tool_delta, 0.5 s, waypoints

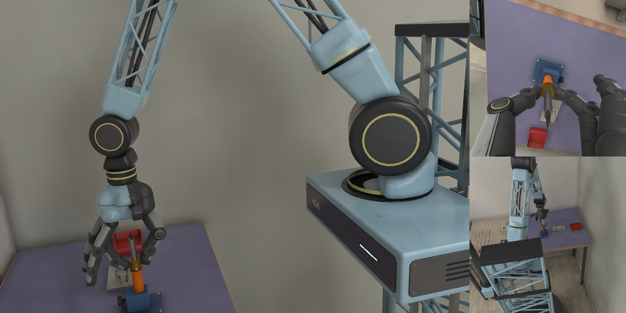R -250 465 856, 0 100 0, -91 0 -41, 19, tips 0 -22 175, 30 94 177, 0 20 177, -30 95 177. Camera 591, -2 29 96, 100 7 0

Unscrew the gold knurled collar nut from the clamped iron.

R499500499499500372485t500510496i500500500m500483494r500500500
